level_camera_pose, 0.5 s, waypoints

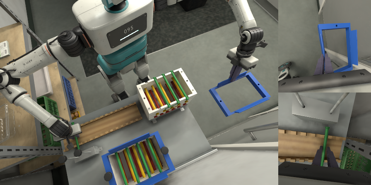R -431 885 68, -17 98 -6, -91 -18 -38, 18. L 498 734 368, 13 94 -32, 36 -34 -87, 5. Base. Camera 912, -4 93 37, 100 4 0
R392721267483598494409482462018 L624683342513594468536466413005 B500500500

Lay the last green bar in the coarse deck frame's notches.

R392721267484599493409483462000 L624683342513594468536466413000
